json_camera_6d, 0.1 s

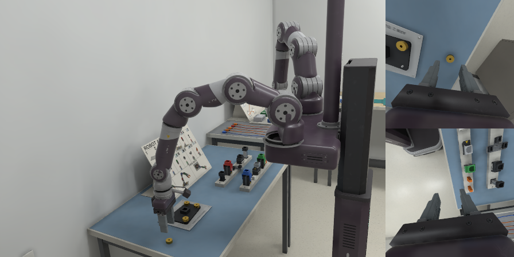R 457 -7 1667, 8 96 28, -84 -8 53, 48. L -95 362 1198, 9 95 28, -33 30 -90, 48. Base. Camera 762, -8 -95 -29
{"right": {"position": [0.457, -0.007, 1.667], "rotation": [-0.530, 0.278, -0.801, -0.844, -0.084, 0.529], "gripper": 0.048}, "left": {"position": [-0.095, 0.362, 1.198], "rotation": [0.939, 0.015, -0.343, -0.332, 0.298, -0.895], "gripper": 0.048}, "base": [0.000, 0.000, 0.000]}

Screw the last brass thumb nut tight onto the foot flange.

{"right": {"position": [0.457, -0.007, 1.667], "rotation": [-0.530, 0.277, -0.801, -0.844, -0.084, 0.529], "gripper": 0.048}, "left": {"position": [-0.095, 0.368, 1.199], "rotation": [0.945, 0.009, -0.327, -0.315, 0.298, -0.901], "gripper": 0.048}, "base": [0.000, 0.000, 0.000]}
